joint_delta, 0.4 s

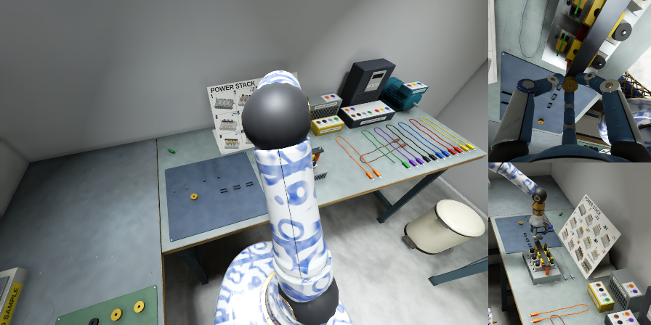R joints -22 27 -42 102 21 59 150, 499 -83 125, 0 0 -100, -100 -3 0, 23, tips 0 -19 147, 17 9 147, -18 9 147. Torso joints 523. Base. Camera 16 135 690, 64 -13 -76, -20 -98 0

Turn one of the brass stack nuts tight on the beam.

R580474610500436485058507t500497500i504501500m497502500 B500500500
